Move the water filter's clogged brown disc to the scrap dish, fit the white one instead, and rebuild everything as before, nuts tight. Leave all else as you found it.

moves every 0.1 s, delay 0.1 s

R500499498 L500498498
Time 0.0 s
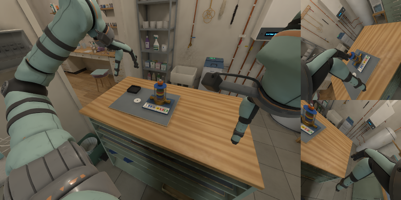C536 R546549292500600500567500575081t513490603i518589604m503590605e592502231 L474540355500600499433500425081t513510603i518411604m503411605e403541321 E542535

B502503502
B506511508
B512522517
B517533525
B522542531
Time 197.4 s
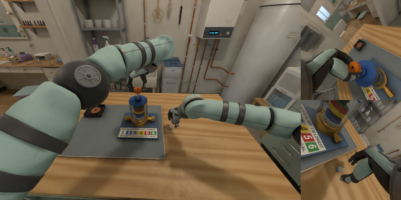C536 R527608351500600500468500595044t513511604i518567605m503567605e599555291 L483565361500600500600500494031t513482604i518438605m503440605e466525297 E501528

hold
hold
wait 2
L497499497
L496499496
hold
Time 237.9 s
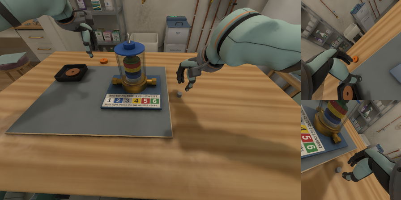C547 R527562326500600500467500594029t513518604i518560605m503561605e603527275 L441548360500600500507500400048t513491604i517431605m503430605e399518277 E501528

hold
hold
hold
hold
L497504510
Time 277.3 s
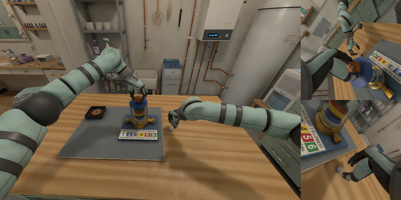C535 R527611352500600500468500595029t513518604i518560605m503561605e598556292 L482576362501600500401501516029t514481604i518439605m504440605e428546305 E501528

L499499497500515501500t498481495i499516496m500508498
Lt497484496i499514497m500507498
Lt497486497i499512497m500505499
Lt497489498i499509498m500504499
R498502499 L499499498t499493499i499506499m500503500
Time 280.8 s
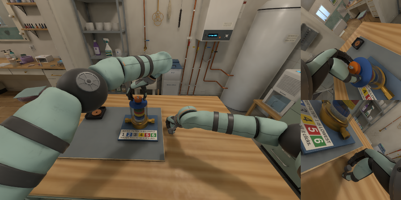C535 R525621352500600500468500595029t513518604i518560605m503561605e596562293 L483577363500600500600500494043t513489605i518433605m503433605e464528299 E501528

Lt500495500i500505500m500505500
Lt500495500i500505500m500505500
Lt500498500i500502500m500501500
Lt501482495i500511497m500506498
Lt503465486i499523492m501512495
L498499499500503500500t505456477i499529487m501516493
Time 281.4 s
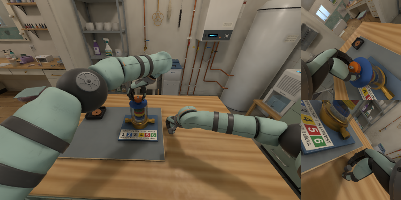C535 R525621352500600500468500595029t513518604i518560605m503561605e596562293 L483577363500600500600500494031t513483605i518439605m503439605e464528299 E501528

L498499499500521500500t505459479i499528488m501515494
L498498499500540500500t505460481i499528489m501515495e458472500
L498498499499551499500t506464484i497525491m500513496
L498498499499556499500t507471489i495520494m500510497
L499498499500558499500t507478493i496515496m500508498
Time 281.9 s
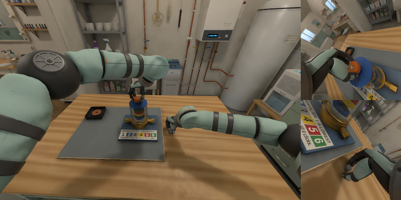C535 R525621352500600500468500595029t513518604i518560605m503561605e596562293 L483577363500600500584500446027t510480604i521441605m504441605e448520300 E501528

L499498499500558499500t506485496i497511497m500505499
L499499498500558500500t504489497i498508498m500503499
L500499498500558500500t502492499i499506499m501502500
L501498498500558499500t500494499i499506499m501501500
L500498498500558499500t499490498i499510498m501503499
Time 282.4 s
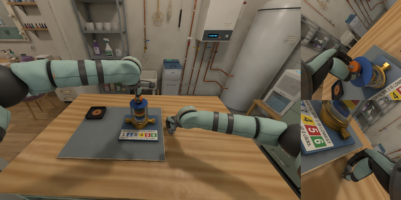C535 R525621352500600500468500595029t513518604i518560605m503561605e596562293 L483577363499600499491499400030t515482604i518439605m503441605e418528299 E501528

L500499498500557500500t501481495i499515496m501506498
L500499498500557500500t502472490i499522493m501510496
L500498498499557499500t502469488i499524492m501511496
L500498498499557499500
L500498497500551500500
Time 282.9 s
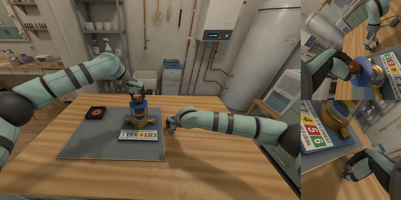C535 R525621352500600500468500595029t513518604i518560605m503561605e596562292 L483577362500600499408499462028t515480604i516439605m502441605e414544301 E501528

L500498497501541500500t500472489i501522493m502510497
L500497497501534500500t499475492i501520495m502509498e556501509
L499497497500528501500t497480494i501516496m502506498
L499498495500516501500t495486496i500513497m501504498
Lt492491498i500510498m501503499
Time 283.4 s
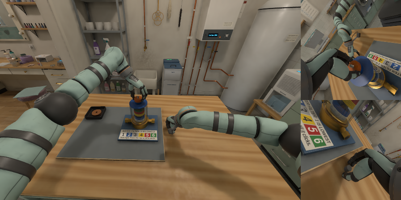C535 R525621352500600500468500595029t513518604i518560605m503561605e596562292 L483577363501600499407501536028t518480604i517438606m503441605e440546306 E501528

Lt491493498i500508499m501501500
Lt491490498i500510498
Lt496492498i500508498
L498498496500498501500t501498500i500502500m500501500
L498499496500495501500t503500500i500499500m500501499e494507501
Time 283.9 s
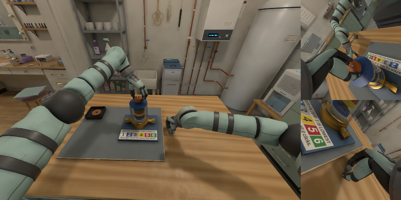C535 R525621352500600500468500595029t513518604i518560605m503561605e596562292 L483577363501600500408501540030t515482605i517439605m503441606e442545306 E501528

L498499496501491501500t502501500i500498500m500500499e484513502
L497498497501482500500t502501500i500497500m500499500e471516501
L497497498500465500500t501502500i500497500m500498500
L498498498500451500500t499505500i500494500m500493500
L499498498501445500500t497505500i501497500m500492500
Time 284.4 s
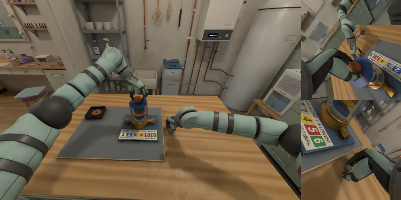C535 R525621352500600500468500595029t513518604i518560605m503561605e596562292 L483576362499600499400500509035t517485605i517436606m503439605e428552305 E501528

L500498498501447499500t497503500m501495500
L501498498501457498500t497501500
L501498498501469499500
L501499499500484499500
hold
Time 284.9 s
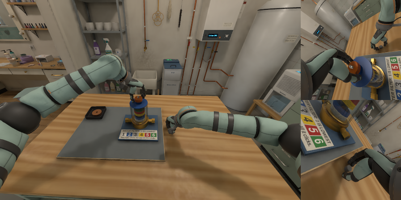C535 R525621352500600500468500595029t513518604i518560605m503561605e596562293 L483576362500600500428500430044t514489605i517433606m503432605e411550301 E501528

hold
hold
Lt499500500
hold
L501498498
L501498499
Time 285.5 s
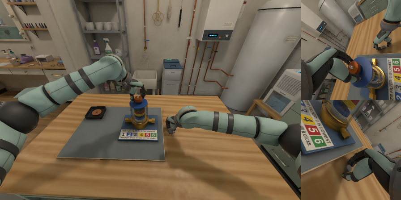C535 R525621352500600500468500595029t513518604i518560605m503561605e596562293 L483577362501600500431500428045t513489605i518433606m503432605e411550301 E501528

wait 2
Lt500499500i500501500m500501500
Lt500495500i500505500m500505500
hold
Lt500495500i500505500m500505500
Lt500495500i500505500m500505500
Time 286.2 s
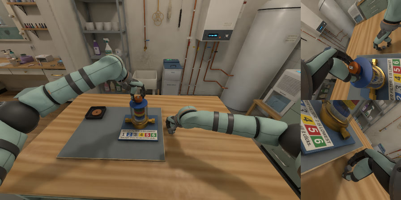C535 R525621352500600500468500595029t513518604i518560605m503561605e596562293 L483576362501600500431500428038t513486605i517436606m503436605e411550301 E501528

Lt500495500i500504500m500505500
Lt501487497i500509498m500503499
Lt503469489i499520493m500509496
Lt505458479i499528488m500513494
L500498498500514501500t505461482i499526490m500512496
L500497498500533501500t505462483i498526490m501513496
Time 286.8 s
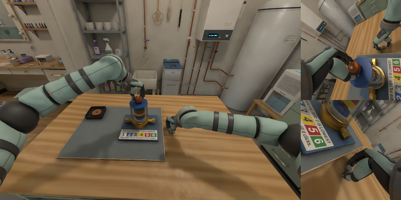C535 R525621352500600500468500595029t513518604i518560605m503561605e596562293 L483577362500600500429500430028t513481604i520440605m503441604e411550301 E501528

L500498498500543500500t503466486i498524492m501511497
L501498498500545500500t498473490i503521494m502509497
L501498497500542500500t491482494i503516496m502505498
L501498495500537500500t487488496i503513497m502502499
L501498494500525500500t486492498i502510498m502500500
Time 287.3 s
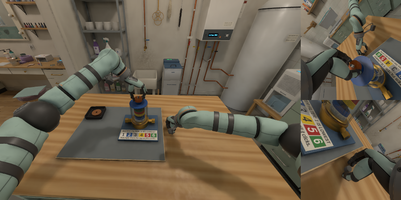C535 R525621351500600500468500595029t513518604i518560605m503561605e596562292 L483576363501600500400501498026t522479604i516438605m502443604e422553303 E501528

Lt488495499i502509499m502499500
Lt489491498i502512498
Rt499499501m500500501 L500497493500502501500t489483496i502516497m502501500
L499498494t504476493i501518495m501507498
Lt508475493m500508497
